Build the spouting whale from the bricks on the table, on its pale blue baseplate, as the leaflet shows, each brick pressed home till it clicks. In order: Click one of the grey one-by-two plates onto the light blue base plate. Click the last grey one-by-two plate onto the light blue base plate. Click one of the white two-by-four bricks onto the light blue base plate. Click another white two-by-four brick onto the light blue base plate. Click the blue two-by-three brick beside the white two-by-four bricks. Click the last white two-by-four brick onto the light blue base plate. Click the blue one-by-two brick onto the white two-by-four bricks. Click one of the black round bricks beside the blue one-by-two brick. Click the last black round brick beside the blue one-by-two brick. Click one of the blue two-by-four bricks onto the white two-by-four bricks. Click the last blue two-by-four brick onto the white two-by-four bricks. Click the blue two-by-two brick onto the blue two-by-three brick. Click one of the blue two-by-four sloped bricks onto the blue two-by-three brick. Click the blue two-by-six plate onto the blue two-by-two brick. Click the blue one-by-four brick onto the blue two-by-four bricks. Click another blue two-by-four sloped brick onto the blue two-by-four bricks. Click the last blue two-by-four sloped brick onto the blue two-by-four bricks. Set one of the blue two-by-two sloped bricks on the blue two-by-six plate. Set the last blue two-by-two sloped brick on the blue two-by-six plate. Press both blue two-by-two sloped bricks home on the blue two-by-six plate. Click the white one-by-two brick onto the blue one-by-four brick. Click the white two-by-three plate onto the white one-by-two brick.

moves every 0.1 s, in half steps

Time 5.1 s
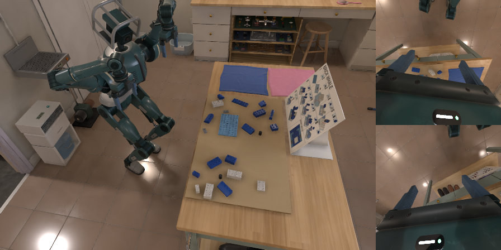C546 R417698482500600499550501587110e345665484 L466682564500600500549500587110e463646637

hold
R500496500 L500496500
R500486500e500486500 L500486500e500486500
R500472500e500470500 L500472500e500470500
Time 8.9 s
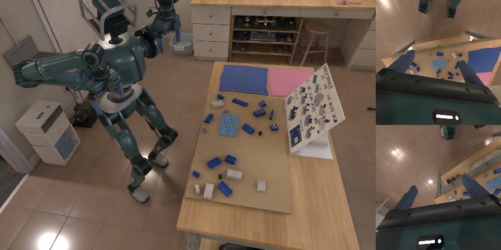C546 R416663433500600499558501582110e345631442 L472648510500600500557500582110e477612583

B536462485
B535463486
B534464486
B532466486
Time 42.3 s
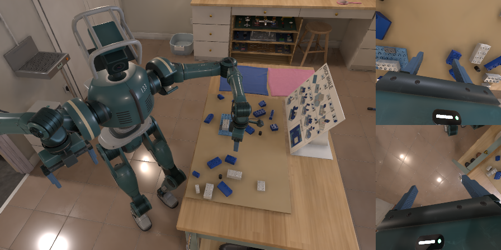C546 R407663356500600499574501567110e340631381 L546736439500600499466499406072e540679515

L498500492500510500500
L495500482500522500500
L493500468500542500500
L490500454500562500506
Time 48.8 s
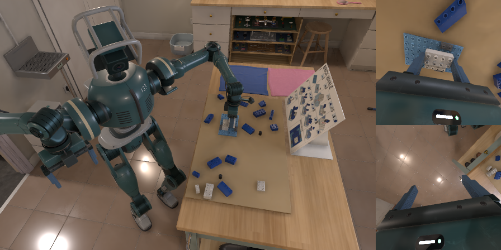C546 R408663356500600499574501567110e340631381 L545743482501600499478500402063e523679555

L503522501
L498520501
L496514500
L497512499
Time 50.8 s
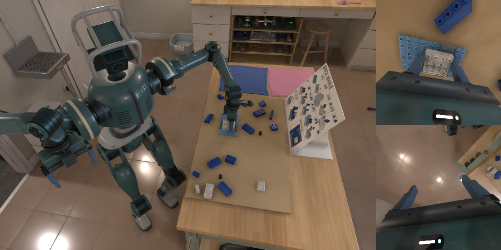C546 R407663356500600499574501567110e340631381 L545748483501600499478499402063e523679554

L500524500
L500528500
L500528500
L500528500
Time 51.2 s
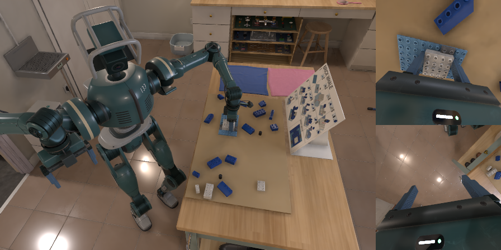C546 R407664356500600499574501567110e340631381 L545750483502600499478499402063e524679554

hold
hold
L501514502500500500500
L501504502500498500510
L501504502499498498509
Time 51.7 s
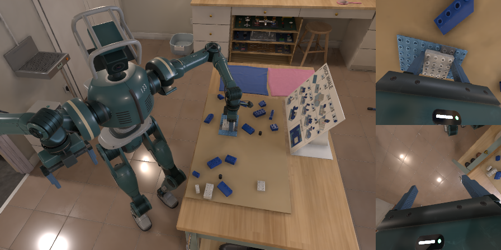C546 R407664356500600499574501567110e340631381 L545750483502600499479500402067e523679554

L501502502499500498500
hold
hold
hold
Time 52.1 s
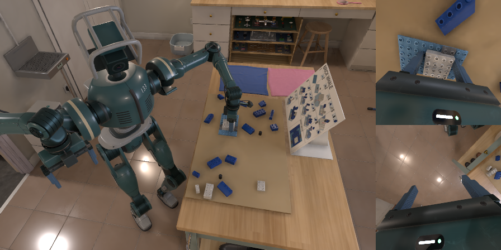C546 R407663356500600499574501567110e340631381 L545750483502600499479499402072e523679555

L499488498
L499472494
L498460474500504500500
L493458452501508502500
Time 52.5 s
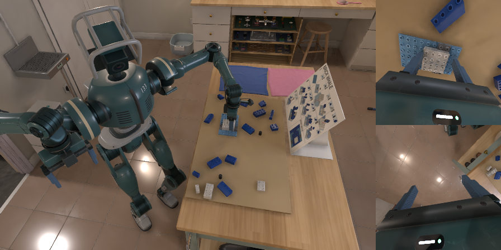C546 R407663356500600499574501567110e340631381 L545744480502600499477499403072e524679554

L491472420501512502500
L485488391501518502474e558504408
L483498374501520502500e559500387
L483500370500520500500
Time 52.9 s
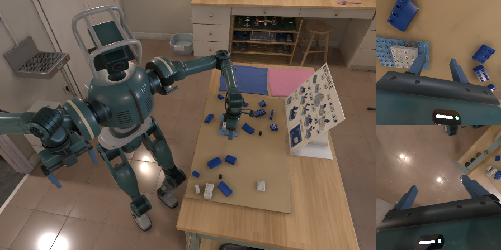C546 R408664356500600499574501567110e340630381 L541741456501600499465500406055e535680535

L481502370500522500500
L481500375501522502500
L484500394501518502500
L488502419500512500500
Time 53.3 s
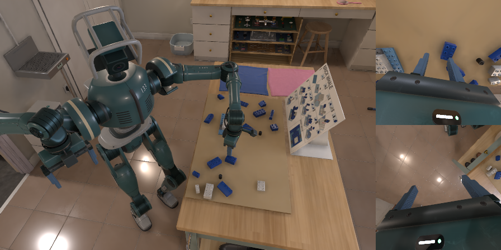C546 R408663356500600499574501567110e340631381 L538741432500600501452500412046e541681509

L493508452
L498512479497504499500
L502510495
L500504500500500500500
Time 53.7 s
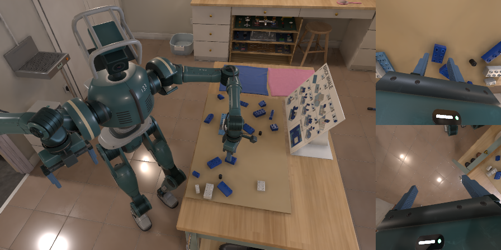C546 R408663356500600499574501567110e340631381 L537743427500600500450500414046e541682503

hold
hold
hold
L500510500498500501500
L497520499
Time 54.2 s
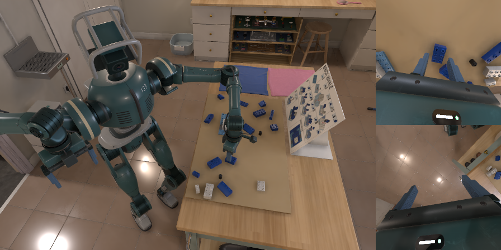C546 R407663356500600499574501567110e340631381 L537743427500600500450500413046e541683503

L498530501498500501500
L500534500
L501528502
L500516500
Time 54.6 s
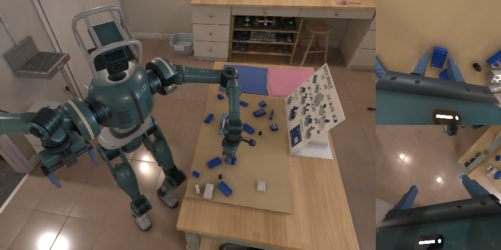C546 R408663356500600499574501567110e340631381 L537750428499600499450499413046e541685503

L500506500
hold
L500500500500502500460
L500500500500500500460
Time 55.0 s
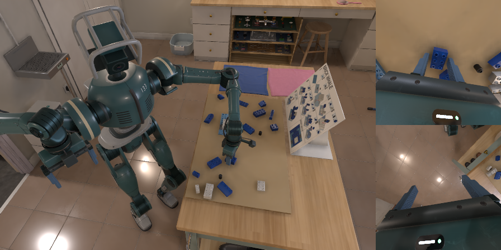C546 R407663356500600499574501567110e340631381 L537750427499600499449499414042e540686503

L500500500500500500460
L500500500500500500467
hold
hold
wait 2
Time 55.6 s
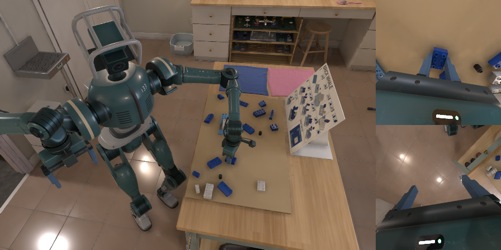C546 R407663356500600499574501567110e340631381 L537751427499600499450499414031e540686503

L500488504500504500500
L501472515500508500500e502482517
L504454538500520500500e502470544
L507446566500534500500e499474568
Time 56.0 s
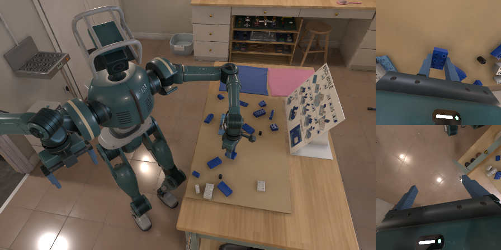C546 R407664356500600499574501567110e340631381 L537744433500600499440499420031e541682507

L510458594501548502500e492482594
L511476614501558502500
L512490622501564502500
L511496624503566501500
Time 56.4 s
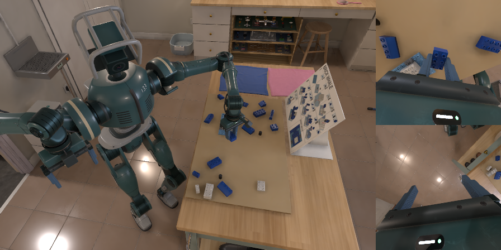C546 R408663356500600499574501567110e340631381 L540739457500600499412499452031e537680530

L512500626503566501500
L512502626500564500500
L512502622500564500500
L511500615500562500500
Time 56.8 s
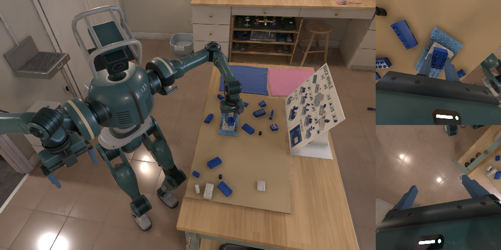C546 R407663356500600499574501567110e340631381 L543739484500600499400500498031e524679554

L510500596501550502500
L507502571501538502500
L505510540502522499500
L502516517502510499500
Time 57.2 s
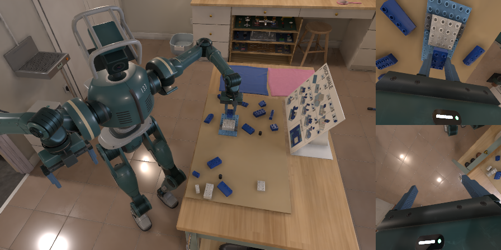C546 R407663356500600499574501567110e340631381 L544740497500600500402500521031e513678565

L500512504
hold
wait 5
L502506504497500499500
L504514507
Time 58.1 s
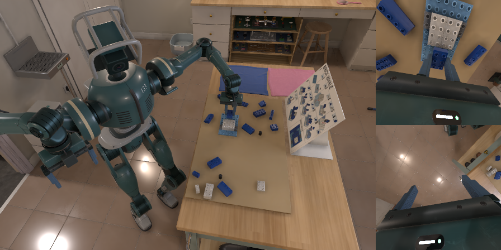C546 R408663356500600499574501567110e340631381 L544742497500600499402501522031e513677565

L503520505e498504505
L501520502e504506498
L501516497e504504498
L501514497
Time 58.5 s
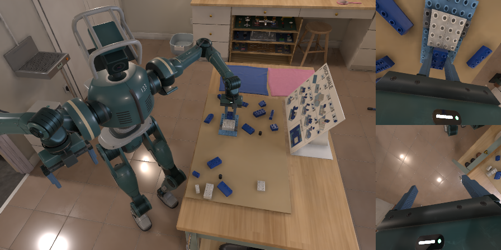C546 R408663356500600499574501567110e340631381 L545746497501600499402501522031e513678565

L499514498
L499514498
hold
L500504500
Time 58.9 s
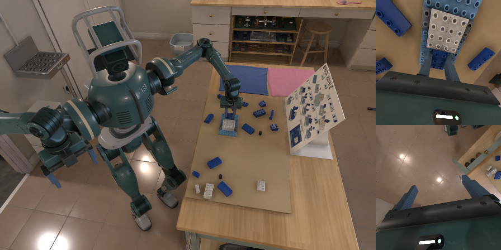C546 R407663356500600499574501567110e340631381 L545748497501600499402501522031e513678565

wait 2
L502500499
hold
L500500500
L498502501
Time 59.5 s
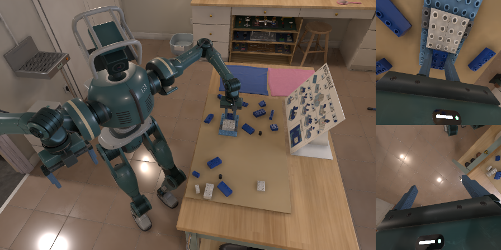C546 R408663356500600499574501567110e340631381 L545748497501600499402501522031e513678565

L498506501
L500510500
L500514500
L500518500
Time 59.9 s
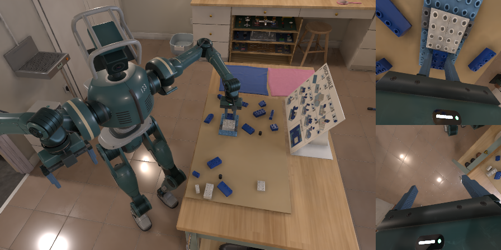C546 R407663356500600499574501567110e340631381 L545749497501600499402501522031e513678565

L500522500
L500520500
L500520500
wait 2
L500510500
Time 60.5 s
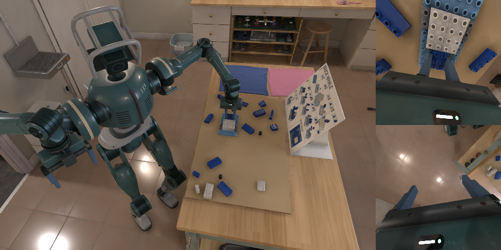C546 R407664356500600499574501567110e340631381 L545749497501600499402501522031e514678565

L500502500498500501510
L500500500498500501509
hold
hold
hold
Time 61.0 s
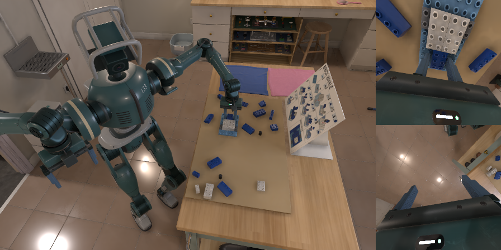C546 R407663356500600499574501567110e340631381 L545749497501600498402501522040e513678565

hold
L499486498
L498470492500498500500
L493462472500490500500
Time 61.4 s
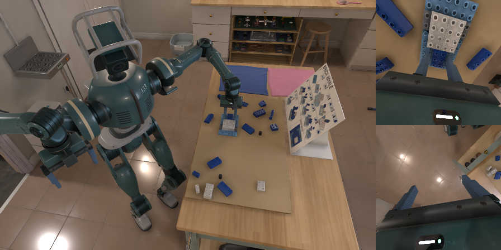C546 R407663356500600499574501567110e340631381 L544745496501600498402501520040e513678565

L484462447500480500500
L474476414502466499500
L464492390502456499538
L460500377502452499500
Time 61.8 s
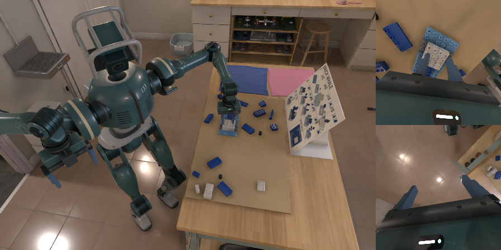C546 R408663356500600499574501567110e340631381 L538741477501600499400501494046e524679554

L460500372500448500500e574506386
L459500371500448500500e565500377
L459500371499448498500
L459502371499448498500
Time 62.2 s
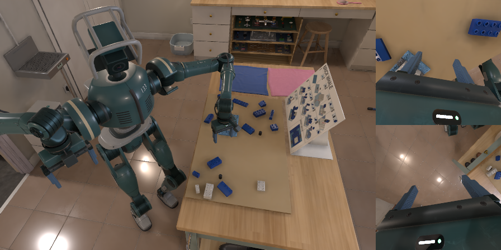C546 R408663356500600499574501567110e340631381 L529741449501600500410501457078e538680528

L459502371500448500500
L459500371500448500500
L457500371497448499500
L457500371497448499500e485502369
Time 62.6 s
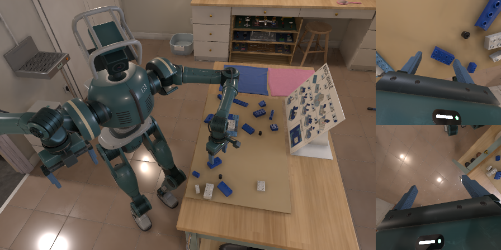C546 R408663356500600499574501567110e340631381 L520741422501600501432501427078e540682498

L458500373497450499500e473500372
L460500372497450499500e462502376
L460502377498450501500e452506383
L467502396500458500500e450502402
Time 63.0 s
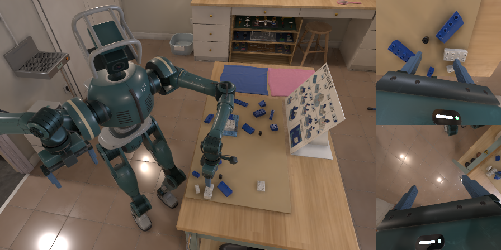C546 R408663356500600499574501567110e340630381 L511741395500600501463501407078e532682470

L475502421499468498500
L487506453497480499500
L496512479
hold
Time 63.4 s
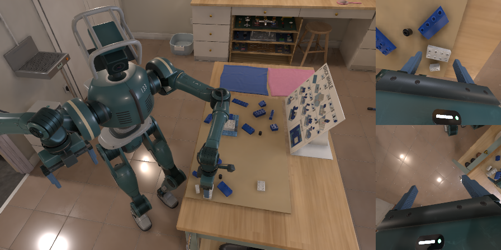C546 R408663356500600499574501567110e340631381 L508743387500600500474500403078e526683460

L502504499
hold
L500500500500498500500
hold
hold
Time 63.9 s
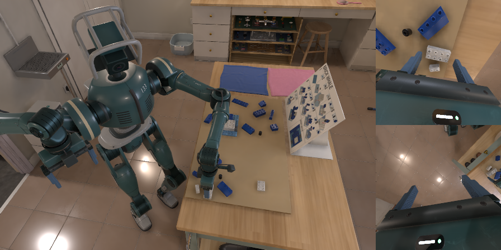C546 R408663356500600499574501567110e340631381 L508743387500600500475500403078e526683460

L500510500
L498518501498502501500
L499530503
L499532503
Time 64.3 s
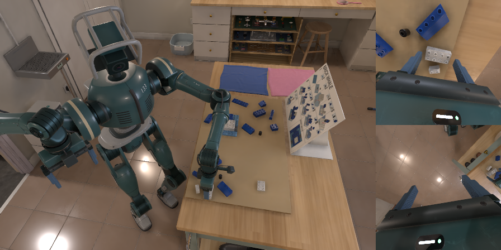C546 R407663356500600499574501567110e340631381 L508746387500600499474499403078e526685460

L500526500
L500514500
L500506500
hold
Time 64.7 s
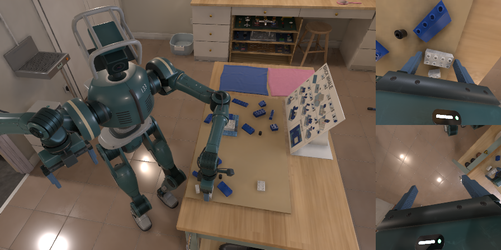C546 R407663356500600499574501567110e340631381 L508750387499600500474499403078e526687460

hold
L500500500500500500460
L500500500500500500460
L500500500500500500460
L500500500500500500460
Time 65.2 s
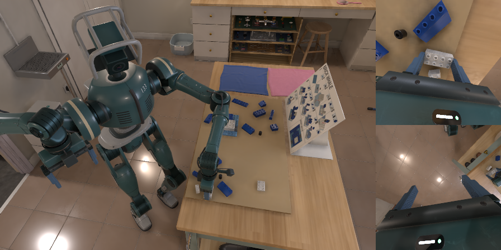C546 R407663356500600499574501567110e340631381 L508750387499600499474499403063e526687460

L500500500500500500490
L500500500500500500490
L500500500500500500490
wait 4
L500488500
L501474502
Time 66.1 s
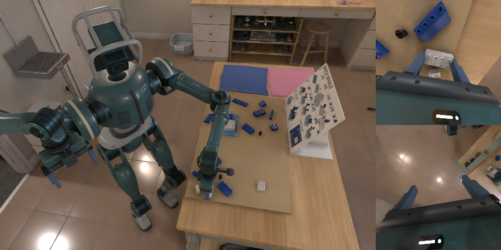C546 R408663356500600499574501567110e340631381 L508749387499600499474499403063e526687460

L505454515500508500500
L513446534500518500500
L523458562501532502500
L531476587503546501500
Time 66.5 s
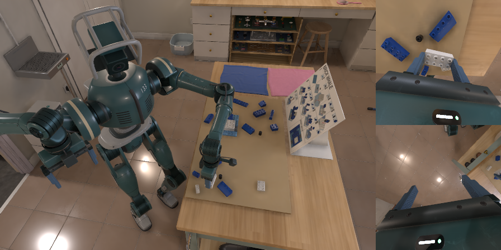C546 R407664356500600499574501567110e340631381 L511739397500600499458499409063e531682467

L538490606503554501500
L541496616501558502500
L543500620501562502500
L544502621503562501500
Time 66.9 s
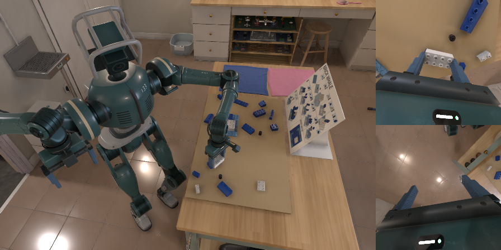C546 R408663356500600499574501567110e340631381 L520738421500600499423499436063e539681491

L544502621503562501500
L541500621501562502500
L541500621501562502500
L543500620501562502500
